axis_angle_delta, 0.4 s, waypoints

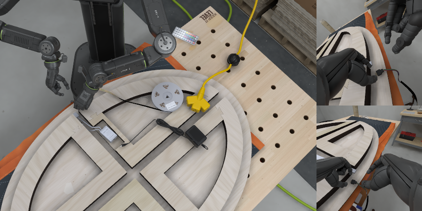R 512 -81 104, 23 57 -79, 82 -55 -15, 12, tips 12 22 105, 13 56 105, 5 37 62, -9 34 56, -18 33 50. L 545 -17 55, -10 -18 -98, -90 44 0, 15, tips 13 -20 104, 13 -59 105, 5 -37 63, -8 -34 56, -18 -33 50. Camera 1195 257 1643, -39 4 -92, -5 100 6

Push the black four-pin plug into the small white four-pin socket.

right position: 0.0 0.0 0.0; gripper: 1.2; thumb: 0.0 0.0 0.0; index: 0.0 0.0 0.0; middle: 0.0 0.0 0.0; ring: 0.0 0.0 0.0; little: 0.0 0.0 0.0
left position: -0.4 -0.8 -2.4; rotation: 0.20 -0.90 -0.39 0.1; gripper: 1.5; thumb: 0.0 0.0 0.0; index: 0.0 0.0 0.0; middle: -0.1 0.0 0.0; ring: 0.0 0.0 0.0; little: 0.0 -0.1 0.0
